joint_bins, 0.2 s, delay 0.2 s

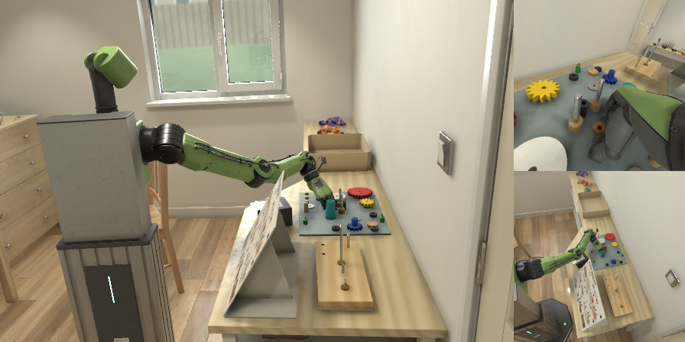R joints 34 51 39 -98 135, 346 -718 13, 8 -33 -94, -97 -23 0, 20, tips 17 23 106, 17 71 108, 6 43 74, -10 40 66. Torso joints 629. Base. Camera -1250 -471 737, 95 2 -32, 0 -100 -6

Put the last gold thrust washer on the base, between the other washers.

127 128 128 130 127 52 128 128 128 128 128 128 128 128 128 128 128 128 128 128 128 128
